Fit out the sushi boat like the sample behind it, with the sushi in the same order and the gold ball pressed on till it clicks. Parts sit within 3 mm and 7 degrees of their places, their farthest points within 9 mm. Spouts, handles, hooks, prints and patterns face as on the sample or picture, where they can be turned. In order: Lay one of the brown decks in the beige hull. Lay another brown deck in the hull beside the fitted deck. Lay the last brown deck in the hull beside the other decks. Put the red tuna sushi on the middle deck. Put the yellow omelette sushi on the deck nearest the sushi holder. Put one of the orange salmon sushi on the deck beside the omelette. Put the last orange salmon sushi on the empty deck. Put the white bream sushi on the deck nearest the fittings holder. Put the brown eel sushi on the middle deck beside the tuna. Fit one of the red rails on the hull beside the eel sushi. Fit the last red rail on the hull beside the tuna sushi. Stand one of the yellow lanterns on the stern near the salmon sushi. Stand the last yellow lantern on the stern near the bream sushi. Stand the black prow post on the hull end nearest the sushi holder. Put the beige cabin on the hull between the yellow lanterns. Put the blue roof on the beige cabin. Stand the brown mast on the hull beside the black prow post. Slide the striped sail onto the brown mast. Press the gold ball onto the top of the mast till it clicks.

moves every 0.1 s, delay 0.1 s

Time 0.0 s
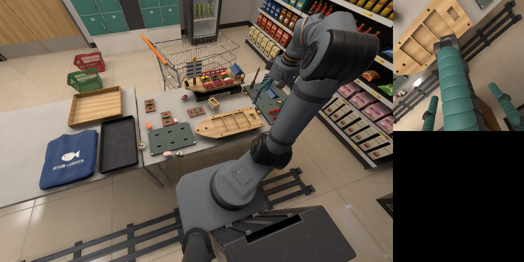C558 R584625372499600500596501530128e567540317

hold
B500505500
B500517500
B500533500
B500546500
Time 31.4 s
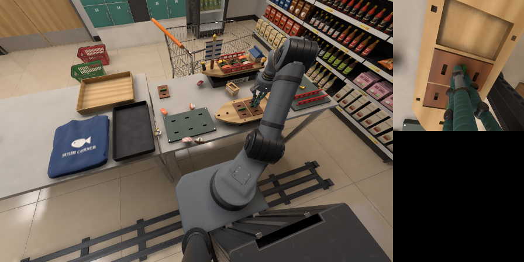C558 R589665401500600500597500476014e574561354

R500505500
R500505500
R499505500
R499506500
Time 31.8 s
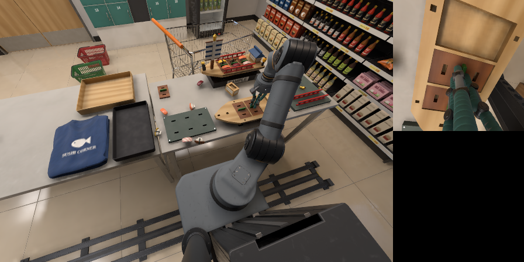C558 R589666402499600500597500476014e574562355

R500500501
R500500500
hold
hold
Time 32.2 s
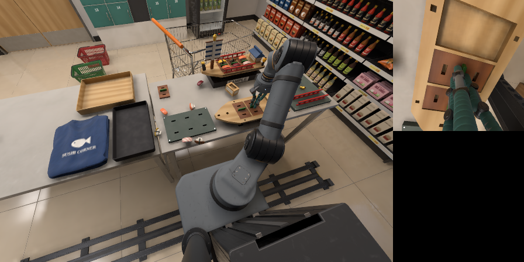C558 R589666402500600500597500476014e574562354

hold
hold
R500501500500500500511
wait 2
R500500500
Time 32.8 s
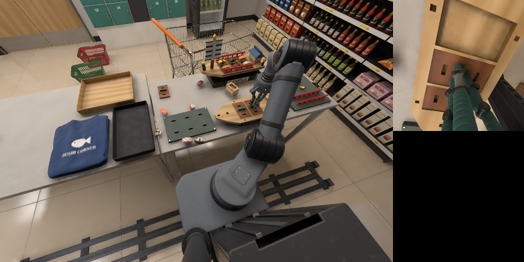C558 R589666401500600500597500476025e574562354

R500499500
R500492500
R499481500
R491478503501501501500
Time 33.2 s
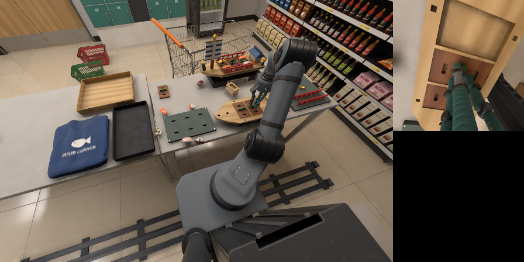C558 R589661402499600500597501476025e573560353

R481482506501504502540
R467487511502506503540
R456491516503508503540
R449494517504510504540
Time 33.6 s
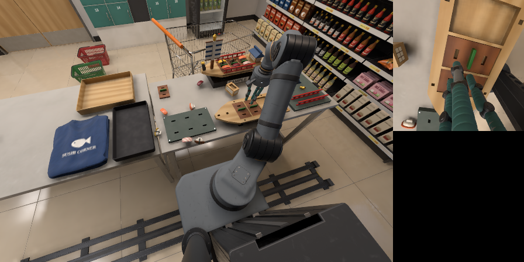C558 R573655407495600504594506466044e566556352

R448495517504510504540
R449498517504510504534
R449501518504510505500
R450502518504509505500
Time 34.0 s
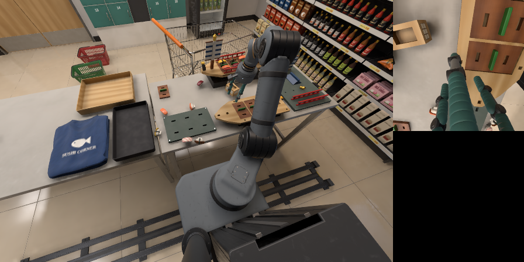C558 R553655414491599510588513454075e555555354

R450502517504509504500
R449502517504510504500
R448502517504510505500
R449502517504509505500
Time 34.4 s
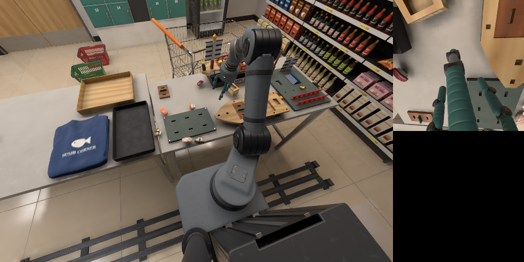C558 R530656421487598517579521442082e544555357

R450502517505509504500
R449502518505510504500
R449502517504510505500
R450502517504510505500
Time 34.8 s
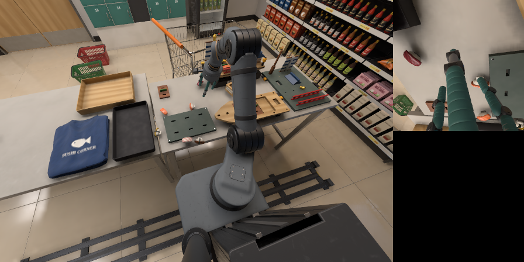C558 R508657429484595525568529433082e531557361

R450502517505509504500e472509506
R449501518505509504500
R449501517505510504500
R449502517505510504500
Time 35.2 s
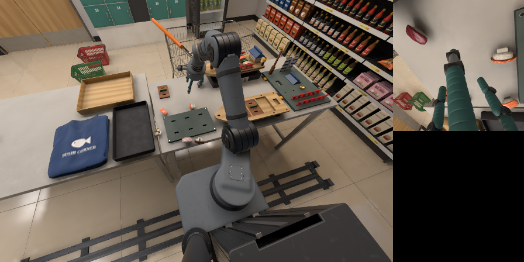C558 R486658436483593533555537425082e517562364

R449503517504509505500
R450503518504510505500
R451504518505510504500
R451505516505509504500
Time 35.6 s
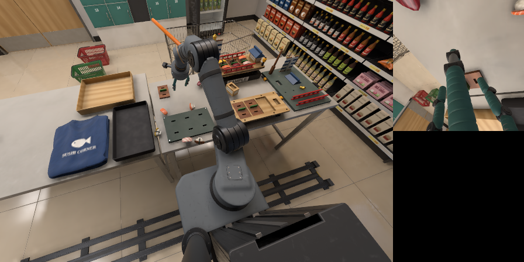C558 R463659444482589541541545420082e500568366

R454506516505509504500
R459506515504508503500
R464506513504507503500
R470506511504506503500
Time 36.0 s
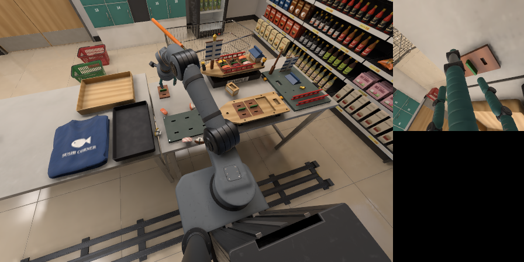C558 R444662450483586548528551418082e486579368

R476505509503505502500
R485503506502503501500
R494501503
hold
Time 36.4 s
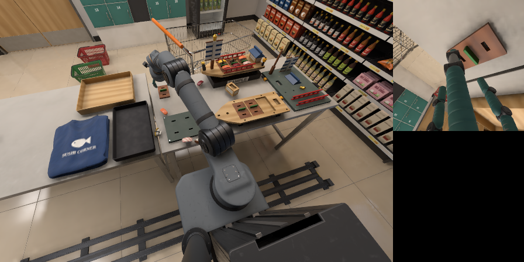C558 R437664453484585551523553419082e480585368

hold
R500512500500501500500
R499523499499502499500
R499524499
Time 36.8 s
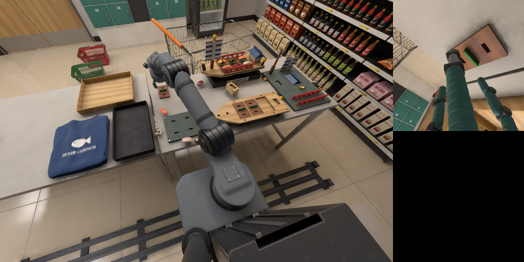C558 R437668453485585550522553418082e479588369

R500518500
R501510500
hold
hold
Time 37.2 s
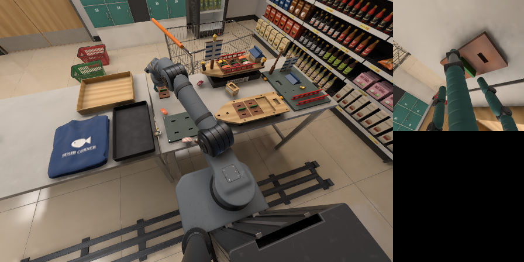C558 R437673453486585550522553418082e478590369

R500500500500500500460
R500500500500500500460
R500500500500500500460
R500500500500500500460
R500500500500500500460
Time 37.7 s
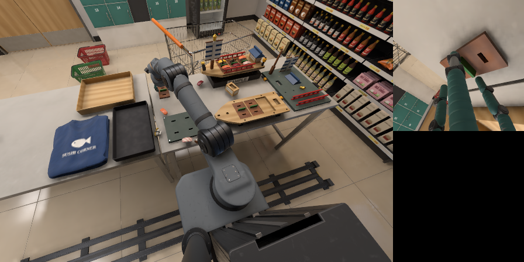C558 R437674453486585550522553418065e478590369

R500499500500500500460
R500499500500500500460
R500500500500500500460
R500500500500500500460
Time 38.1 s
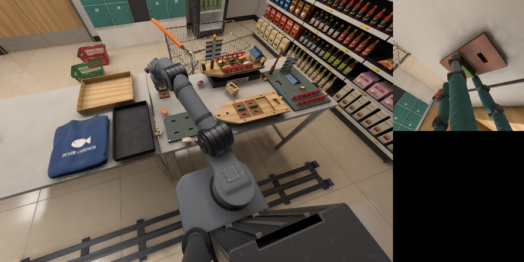C558 R437673453486585550522552418058e478590369

hold
hold
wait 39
R500499500
R500493500
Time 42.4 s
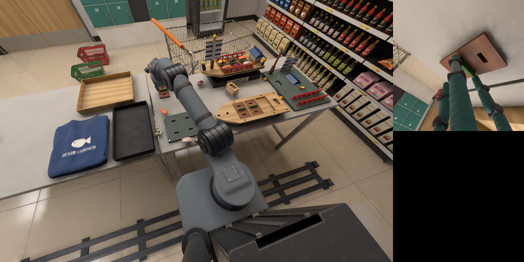C558 R437673453486585550522552418058e478590369

R500487500
R500485500
R500486500
R500492500
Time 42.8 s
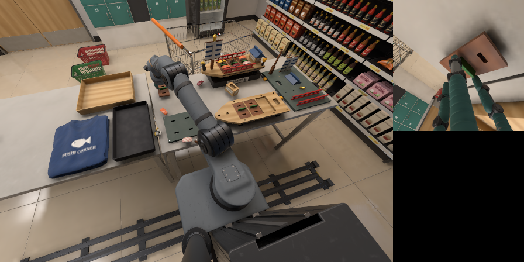C558 R437668453485585551522553418058e478587368

hold
hold
hold
hold
R507487504
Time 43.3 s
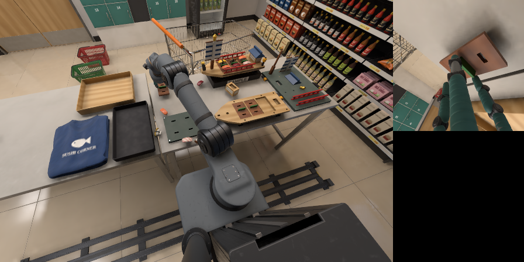C558 R437667453486585550522552418058e478587368

R515475506
R529471498
R538474487
R543480478
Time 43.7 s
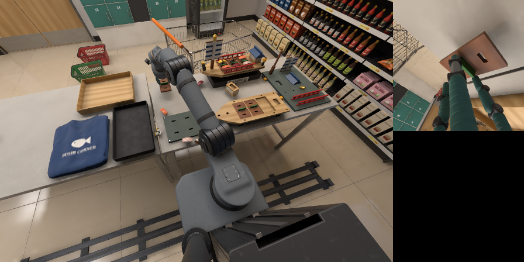C558 R448656452485585551522553418058e487574366

R544486472499500500500
R544488470
R545488469e536469479
R545489469
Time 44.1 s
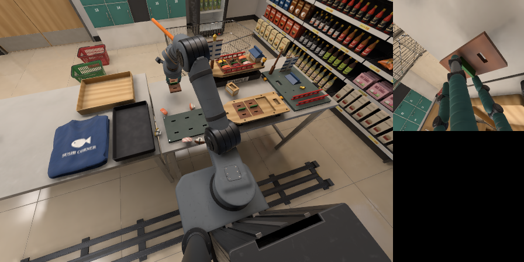C558 R465650441485584552522554419058e503557357

R545489470
R544489471
R545489472
R547491473
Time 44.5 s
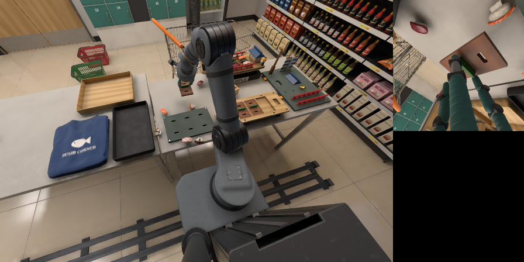C558 R485645428485584551522554418058e518546345

R549493476
R550496479499499500500
R551498482
R553501486
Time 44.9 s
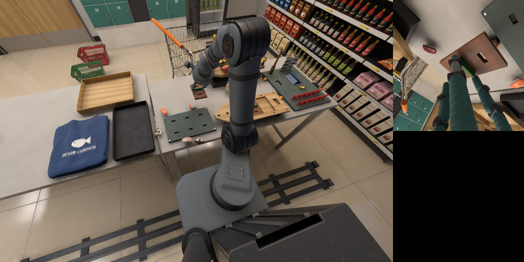C558 R510642416485585551523553418058e535542336

R554503489
R554505492
R554505493
R554506493
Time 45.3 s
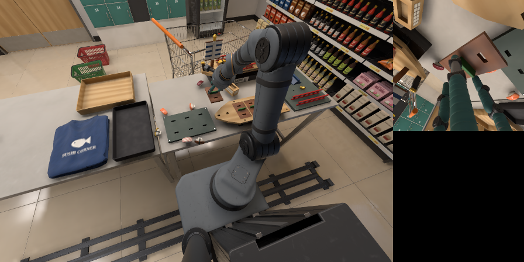C558 R530644413485585551523553418058e553544331

R555506493
R556506494
R556506493
R555506493
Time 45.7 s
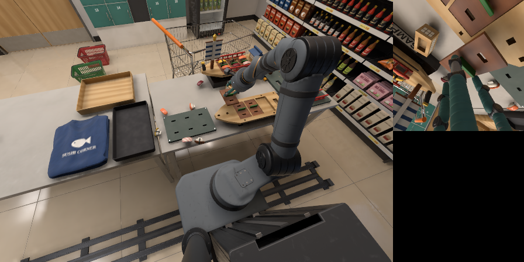C558 R554646410484585550522553418058e568549326

R555506493
R555506493
R555506493
R555506493e527506500
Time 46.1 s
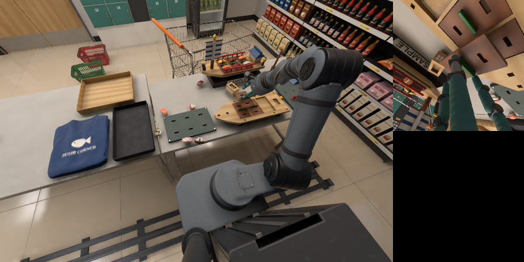C558 R578649407484585551522553418058e581553323

R555507494e527505504
R553508496500500499500
R549510498
R534513505501500499500
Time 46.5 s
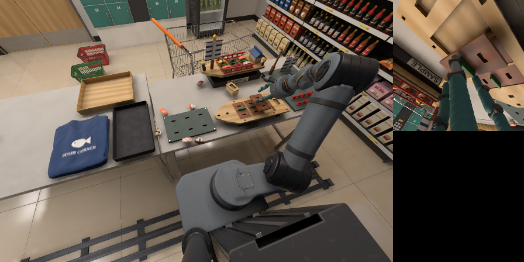C558 R602652405484585551523553418058e593558325

R517516512
R505511510501500498500
hold
R500499499
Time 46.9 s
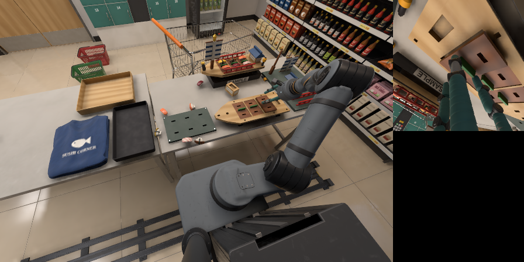C558 R609658408485584551524554419058e596562328

hold
hold
hold
R499500500
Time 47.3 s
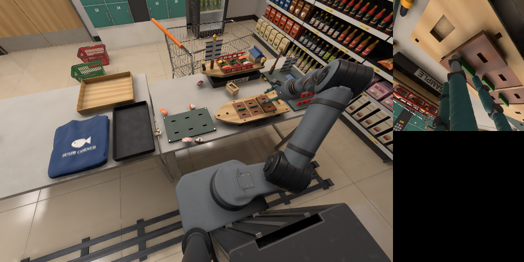C558 R609658408485584552524554419058e596562328

R500502501
R500504502
R501504502
R501504501
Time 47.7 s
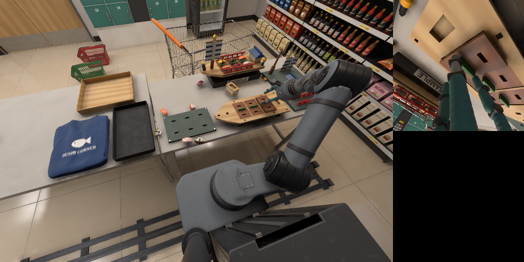C558 R609659409485584552524554419058e597563329

R500504500
R500505499
R500505499
R499505500
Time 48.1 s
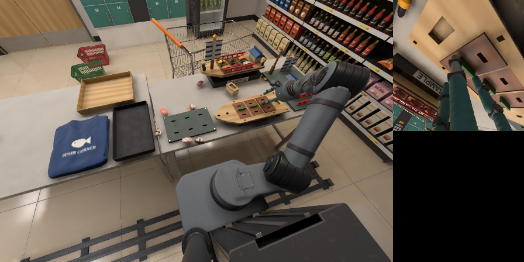C558 R609661409485584552524554419058e597564329

R499505500
R500505500
R501505499
R501506499e501501503
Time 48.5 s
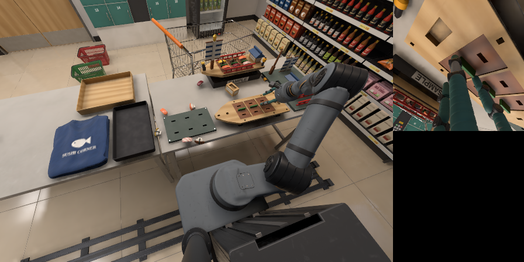C558 R609662409485584552524554419058e598565330

Re500500503
R500500500
hold
hold
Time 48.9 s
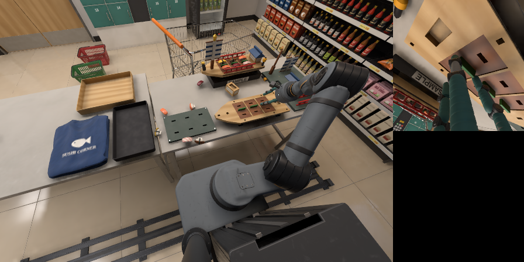C558 R609662409485584552524554419058e597564330

hold
R500501500
hold
hold
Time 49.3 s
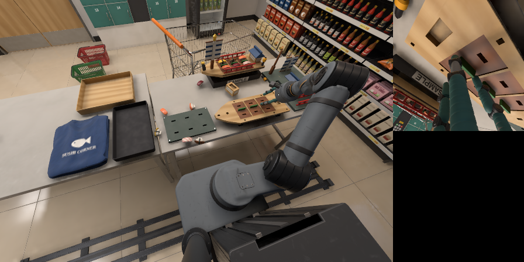C558 R609662409485584552524554419058e597564331

hold
R500501500500500500500
hold
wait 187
R500500500500500499511
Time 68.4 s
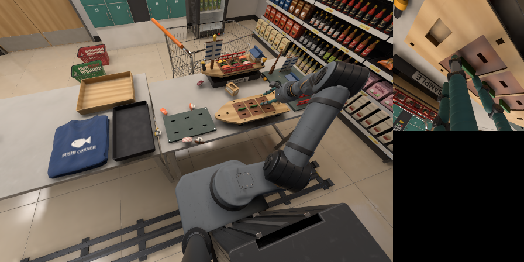C558 R609662409484584552523554419058e597564331

hold
R500500500
hold
hold
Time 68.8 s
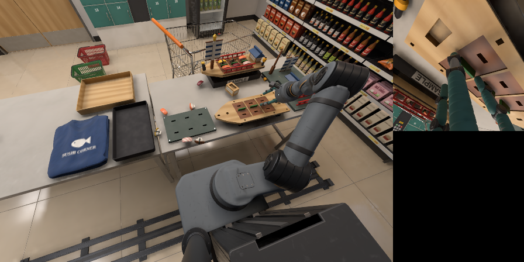C558 R609662409485584552524554419069e597564330

R501494497
R503485491
R502478490500501501500
R497476494499502503520
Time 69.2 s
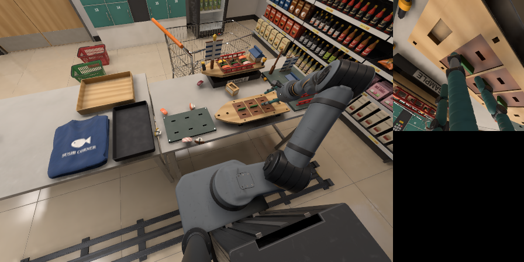C558 R610655406485584552522554419069e596560327

R487483502498504506500
R475493510497508510500
R468500514496511513500
R466502515495512514500
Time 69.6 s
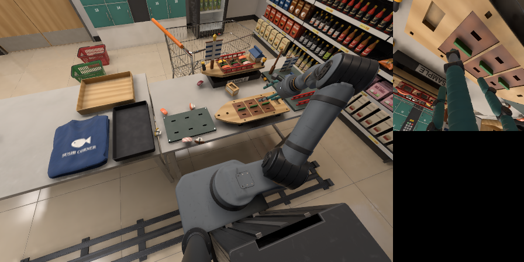C558 R598652410478584550503552415089e592557329

R467502515495511514500
R467502515496511514500
R467501515496512513500
R467501514496512513500
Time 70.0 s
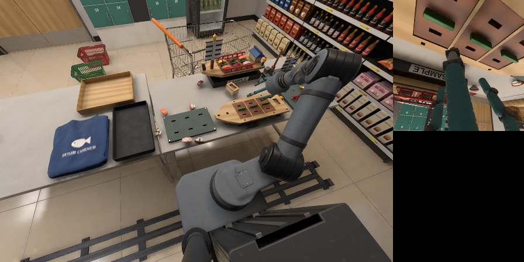C558 R584653416470582549477544413089e588558336

R467501515497511514500
R467501515497511514500
R467501514496511514500
R466501514496511514500
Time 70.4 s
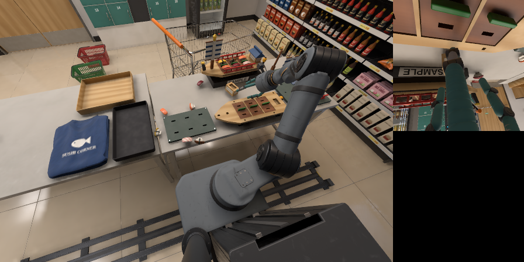C558 R571653422462578550456533416089e583560342

R467501515496511514500
R467501515496511513500
R467501514496511513500
R467501514496511514500
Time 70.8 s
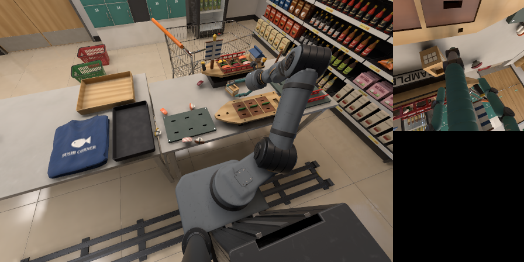C558 R554654429455572553435514425089e578561347

R468501515497512514500
R467501515497512513500
R467501514496511513500
R467501515496511514500
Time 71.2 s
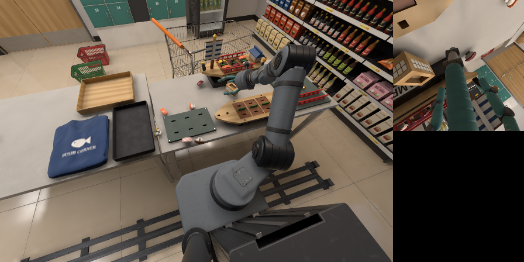C558 R540654436450565557422494438089e572564353

R468501515496512514500
R467501515496512514500e484509508
R466501516497511513500
R467502517497511513500
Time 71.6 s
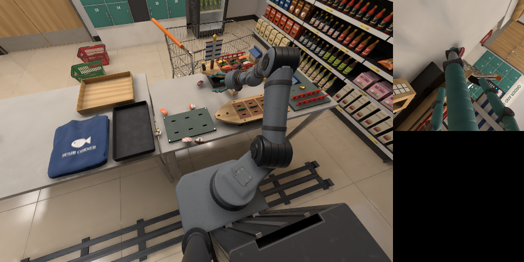C558 R525655443448558562416474453089e564568357

R466506524496511513500
R466511531497510512500
R471515534498507508500
R480515532499504504500
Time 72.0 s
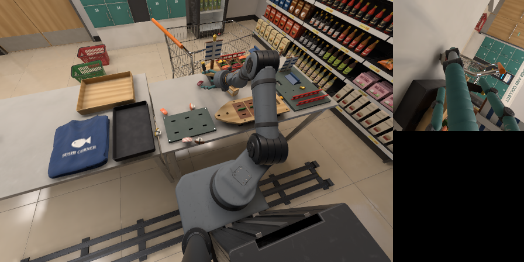C558 R511660456447553566416458466089e554577366

R488514528
R492512525501501500500
R495508517501501500500
R499504507
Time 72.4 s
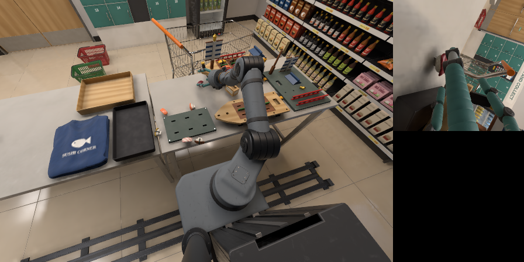C558 R508665465447553566416457467089e550585373

hold
hold
R501501500
R501507501500498500500
